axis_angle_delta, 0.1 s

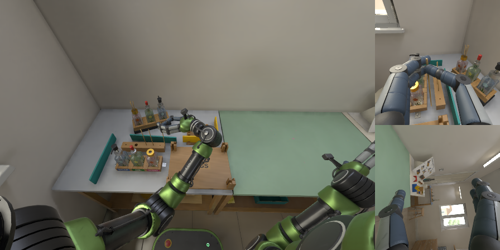R 392 -625 288, 61 -79 4, -2 3 100, 126, tips 0 -75 146, 12 74 147, -12 74 147. L 553 128 264, 13 98 -12, 99 -14 -8, 0, tips 0 -13 132, 12 -22 148, -12 -23 148. Base. Camera 111 0 749, 66 2 -75, 3 -100 0

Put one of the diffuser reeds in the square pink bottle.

right position: 0.0 0.0 0.0; rotation: -0.99 0.15 -0.07 0.1; index: 0.0 0.0 0.0; middle: 0.0 0.0 0.0
left position: -2.3 2.4 4.9; thumb: 0.0 -0.1 -0.1; index: 0.0 0.4 -0.1; middle: 0.0 0.4 0.0
base: 0.0 0.0 0.0
